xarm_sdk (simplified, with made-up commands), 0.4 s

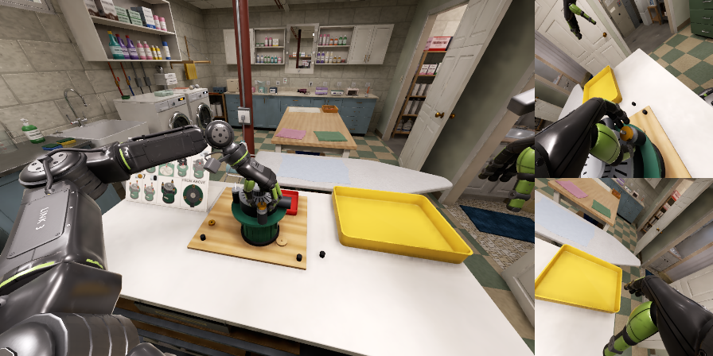R 578 -238 1209, -1 0 -100, 100 -4 -1, 96, tips 15 -12 123, 21 106 124, 4 106 125, -13 107 122, -28 104 102. L 437 238 1080, 0 1 -100, -35 94 1, 33, tips 15 -23 124, 24 -70 125, 6 -71 125, -10 -40 66, -21 -39 59. Base. Camera 102 43 1424, 74 39 -55, 47 -88 0
right.set_servo_cartesian([577.7, -238.1, 1209.2, -179.6, 0.1, 87.9])
right.set_gripper_position(850)
right.move_thumb(15.0, -12.0, 123.1)
right.move_index(21.1, 105.6, 124.2)
right.move_middle(4.0, 106.3, 125.3)
right.move_ring(-12.5, 106.7, 121.6)
right.move_little(-28.1, 104.4, 102.2)
left.set_servo_cartesian([436.8, 237.6, 1079.7, 179.5, 0.1, -159.6])
left.set_gripper_position(291)
left.move_thumb(14.8, -22.6, 124.0)
left.move_index(24.0, -70.5, 125.0)
left.move_middle(6.1, -70.5, 124.9)
left.move_ring(-9.8, -40.1, 66.0)
left.move_little(-21.1, -39.4, 59.4)
base.move(0.0, 0.0, 0.0)

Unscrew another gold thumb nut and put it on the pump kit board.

right.set_servo_cartesian([578.1, -238.8, 1208.7, -179.6, 0.1, 87.9])
left.set_servo_cartesian([437.4, 236.7, 1080.5, 179.6, 0.0, -174.1])
left.set_gripper_position(50)
left.move_thumb(14.8, -31.3, 124.0)
left.move_index(23.7, -64.1, 124.8)
left.move_middle(6.1, -63.9, 124.4)
left.move_little(-21.6, -39.4, 59.5)
base.move(-0.1, -0.1, 0.0)
